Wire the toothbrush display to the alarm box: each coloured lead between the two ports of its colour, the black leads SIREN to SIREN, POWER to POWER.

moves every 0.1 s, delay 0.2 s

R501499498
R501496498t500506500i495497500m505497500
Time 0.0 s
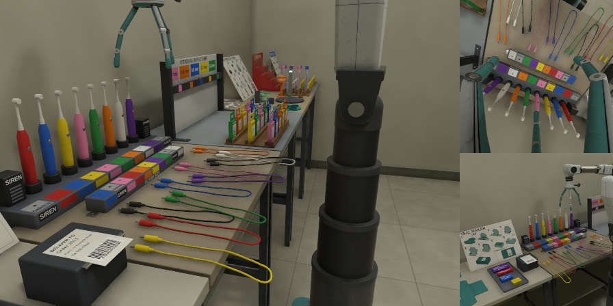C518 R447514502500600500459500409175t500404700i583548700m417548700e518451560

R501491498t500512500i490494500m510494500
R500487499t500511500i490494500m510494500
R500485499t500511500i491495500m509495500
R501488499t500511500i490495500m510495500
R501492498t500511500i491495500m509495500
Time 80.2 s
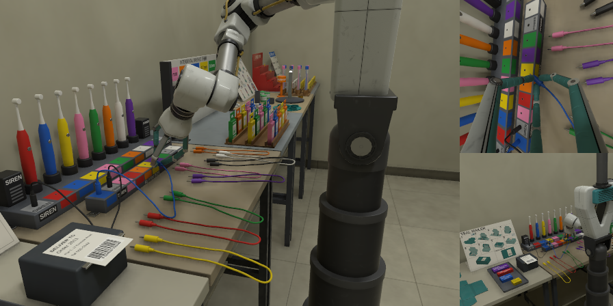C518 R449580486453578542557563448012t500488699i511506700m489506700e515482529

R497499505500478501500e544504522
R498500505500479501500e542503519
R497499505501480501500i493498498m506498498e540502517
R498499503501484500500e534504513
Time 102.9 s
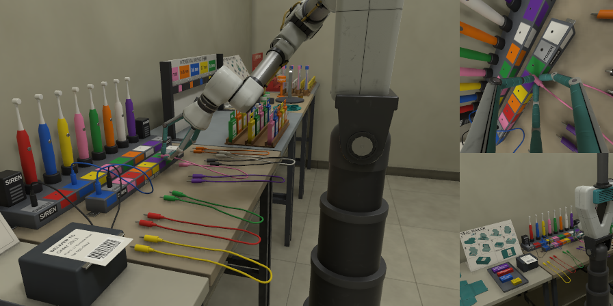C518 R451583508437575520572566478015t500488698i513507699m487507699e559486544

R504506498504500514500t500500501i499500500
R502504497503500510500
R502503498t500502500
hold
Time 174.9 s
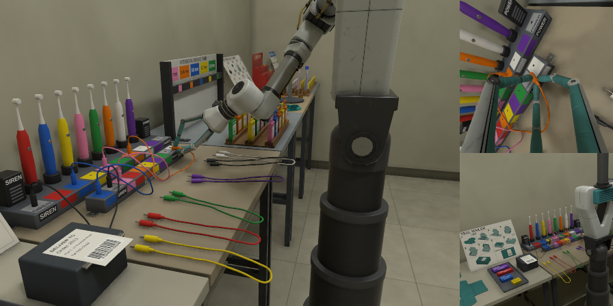C518 R458584529426563523560578481011t500485699i509505698m491505698e573481545

R501494499t500511497m512492495
R502488499500500499500
R502478499499500496500
R502468498498500493500
R501454498497500489500t500508497i488492495m513494495
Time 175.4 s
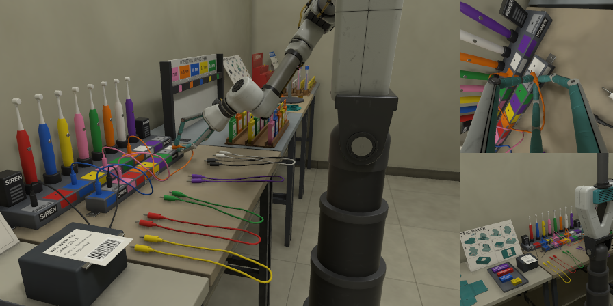C518 R459581529427564523561577481009t500487698i509506698m491504698e575479545

R501444497496500486500
R497442490494500482500
R493450479493500479500
R484467464493499477500e456490504
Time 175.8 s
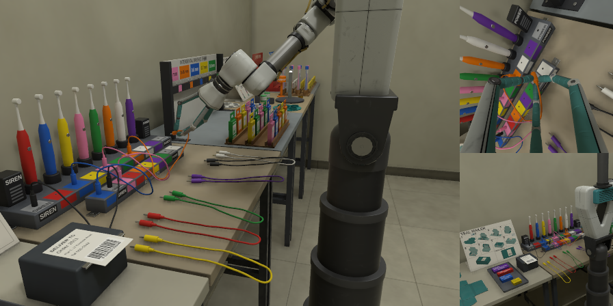C518 R459563528439577519574564477009t500487698i509506698m492504698e580472545

R476483453493499477500e433490503
R470494447493500477500e416490498
R467500445494500477500e409488491
R466501443494500477500
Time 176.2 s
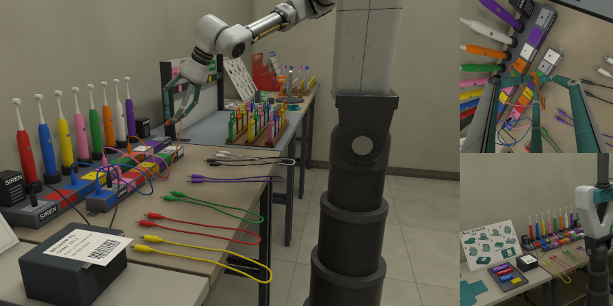C518 R453558514459590512586543473009t500487698i509506698m492504698e561469546

R466502443494500477500
R468501446494501479500
R471502450494501481500m513495495
R478501460495500485500
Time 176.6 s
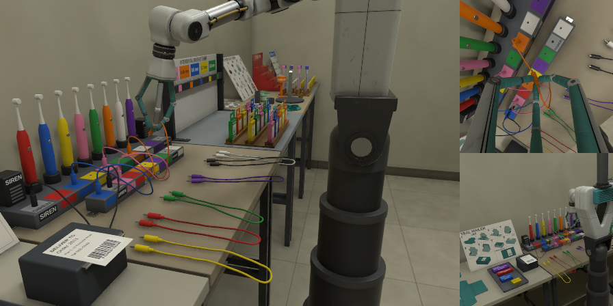C518 R443560495485599505594516471009t500487698i509506698m492504698e529465538

R485500472496500489500
R492499484
hold
hold
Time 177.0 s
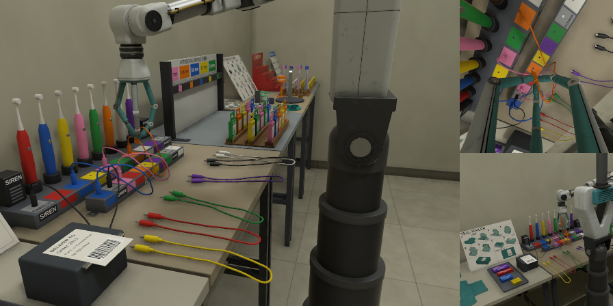C518 R437560484500600500596500470009t500487698i509506698m492505698e513465530

hold
hold
R501499499
R501500499t500507498i489493495m512496495
R501503499t500505499i491494496m511497496
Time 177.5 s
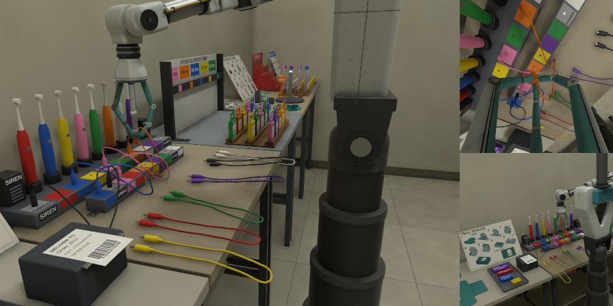C518 R437560483500600500596500470009t500487698i509506698m492505698e513465530

R502508498t500504499i492494497m509498497e500501500
R503517497i493495497
R503525496t500506498i492495497m506495498
R504529495t500503499i495497499m502497499
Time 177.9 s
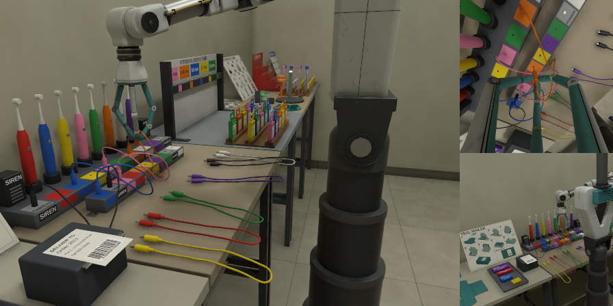C518 R437564483500600500596500470009t500487698i509505698m494505698e512465530

R503529495i496498499
R503524496
R502519498
R501513499
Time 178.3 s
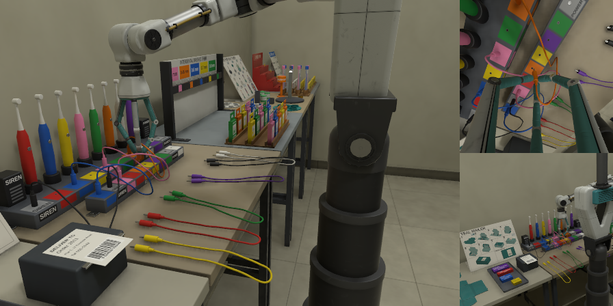C518 R438573482500600500596500470009t500486698i509505699m493505698e511471528

R500509500
R498504501
R496500503
R494498505t500504499i496496498m504497498
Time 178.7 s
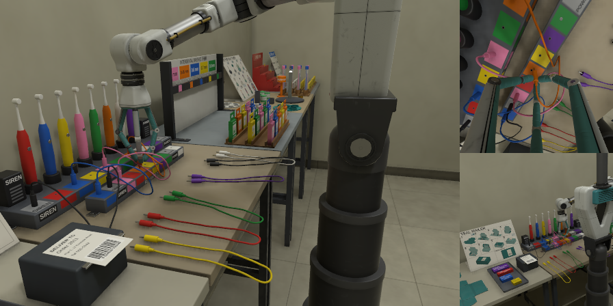C518 R438577482500600500596500470009t500486698i508506698m492505698e511473528

R492497506
R492498506i495496498m505497498
R492499506
R495500504t500505499
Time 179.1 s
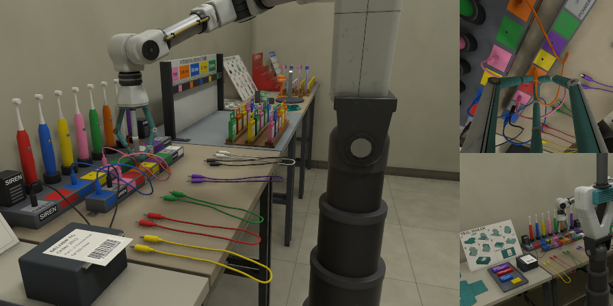C518 R435577484500600500596500470009t500486698i508506698m492505698e510473528

Rm505496498
hold
R500499499i495496498m506496498
hold
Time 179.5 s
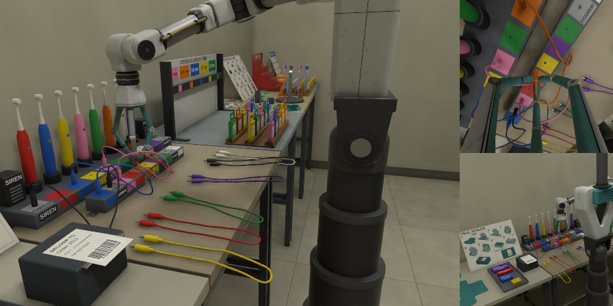C518 R434577486500600500596500470009t500487699i508506698m492505698e510473527

Ri494496498
hold
hold
hold
hold
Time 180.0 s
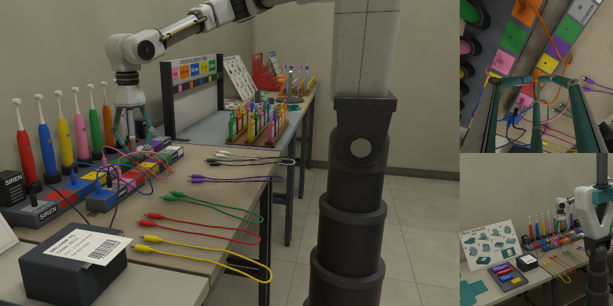C518 R433577486500600500596500470009t500487699i508506698m492505698e510473527

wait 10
R501495499
R501490499e501493501
R503482498
R505475496
R507470494
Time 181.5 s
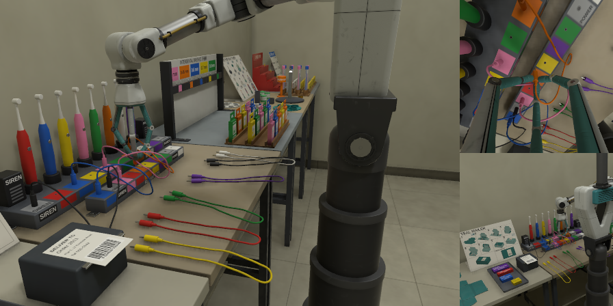C518 R434573486500600500596500470009t500487699i508506698m492505698e510471527

R508469493
R507473494
R506480495
hold
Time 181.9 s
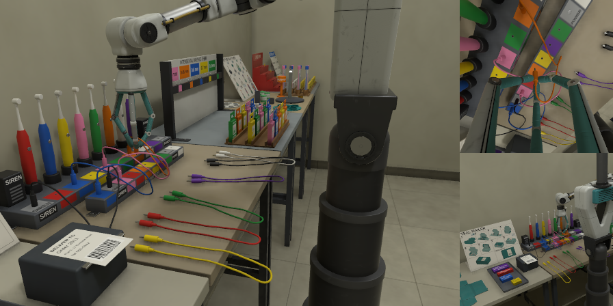C518 R436565484500600500596500470009t500487699i508506698m492505698e512467529

R502495498
hold
hold
R501504497
R501512494
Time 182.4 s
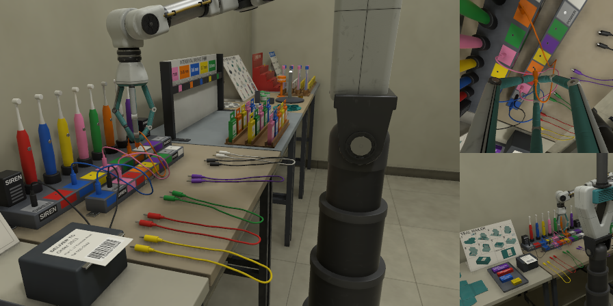C518 R437562484500600500596500470009t500487699i508506698m492505698e513466530

R500524491
R500531488e491514493
R500531490
R500524493
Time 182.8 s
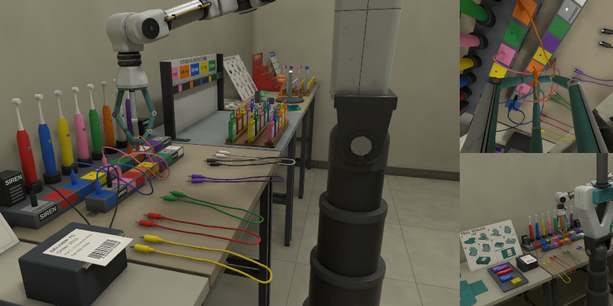C518 R437567482500600500596500470009t500487699i508506698m492505698e511469528

R501517496
R501510499
R499503503
R498499507
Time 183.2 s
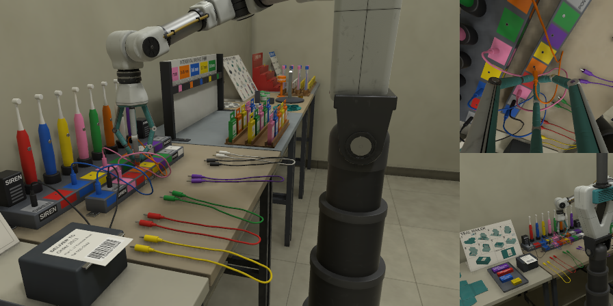C518 R437576480500600500596500470009t500487699i508506698m492505698e509472527

R497497509
R497497510
R496498511
R496499511
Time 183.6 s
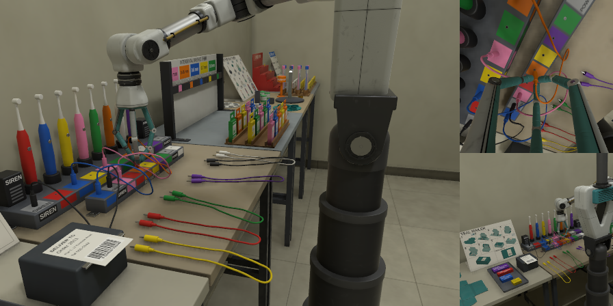C518 R436576482500600500596500470008t500487699i508506698m493505698e510472527

R497500508
hold
hold
hold
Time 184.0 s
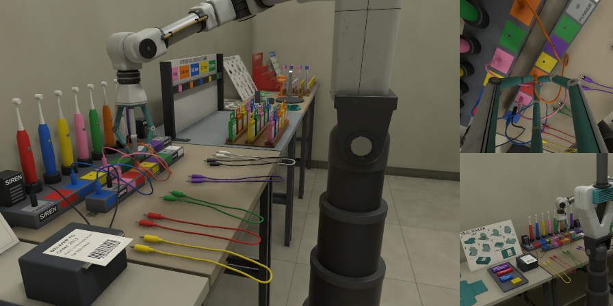C518 R434576486500600500596500470008t500486699i508505698m493505698e510472528

R501495499
R501490499
R502483498
R503476496
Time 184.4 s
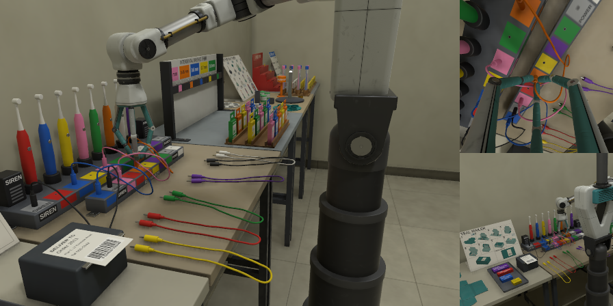C518 R434576486500600500596500470009t500486699i508505698m493505698e510472528

R506471494
R507469493e506484505
R506474493
R505481494
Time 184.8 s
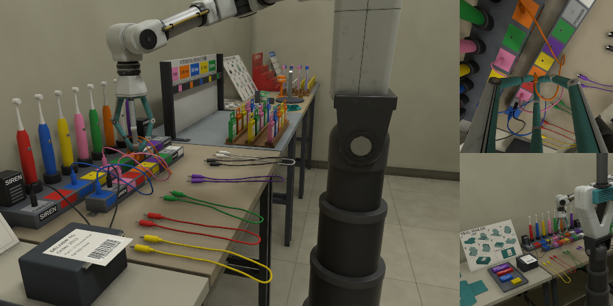C518 R435568485500600500596500470009t500486699i508506698m493505698e512468529

R503489496
hold
hold
hold
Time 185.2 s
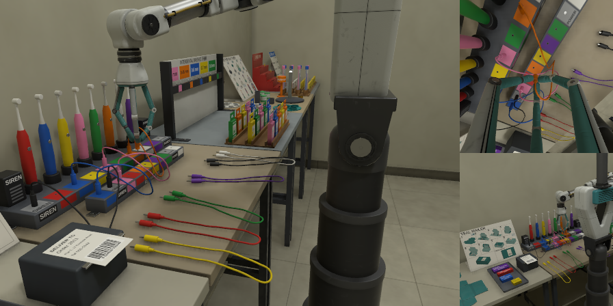C518 R437562484500600500596500470009t500486699i508506698m493505698e513465530

R498497504
R496496508t500506498m505495498
R494501512
R493511511
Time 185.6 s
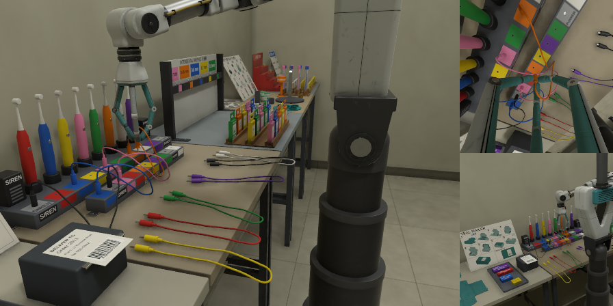C518 R436562485500600500596500470009t500486699i508506698m493505698e513465530

R496524504
R499532496
R501528490
R502519490
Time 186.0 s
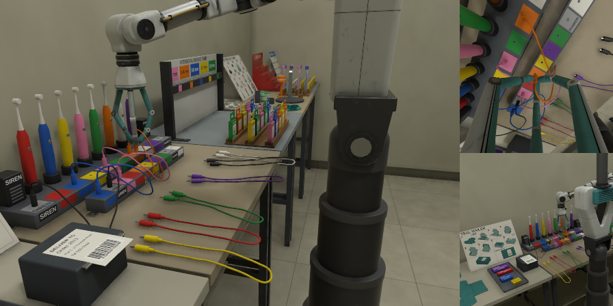C518 R434568487500600500596500470009t500487699i507506698m492505698e512468529

R502509493
R502504496
R501502498
R501502498
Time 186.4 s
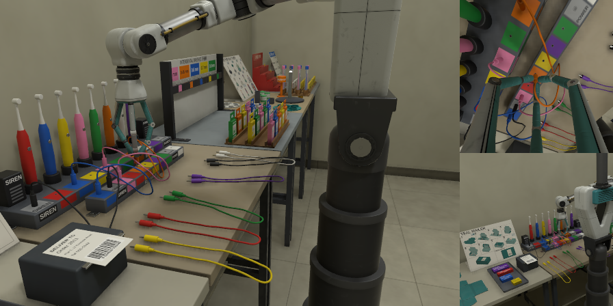C518 R435574485500600500596500470009t500487699i507506698m492505698e510471528

R501503499
R501504499i495495498m506495497e499500499
R500504499
hold
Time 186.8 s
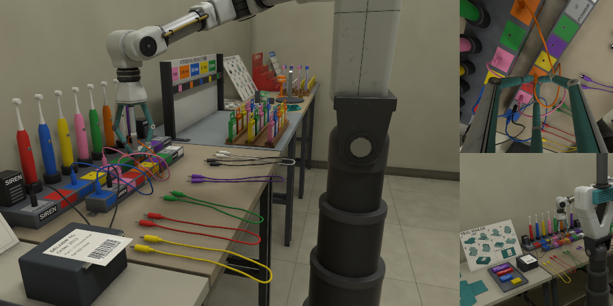C518 R435575485500600500596500470008t500486699i508505698m493505698e510472528

R500501499
hold
hold
Rt500510497i490493496m510493496
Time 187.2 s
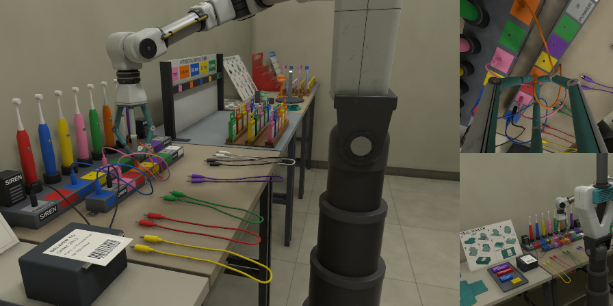C518 R435576485500600500596500470008t500486699i508505698m493504698e510472527

R501500498t500511496i488492495m512492495
R501501498t500512496
R501503499
R501504499m512491495
R501505499i488492495m512492495
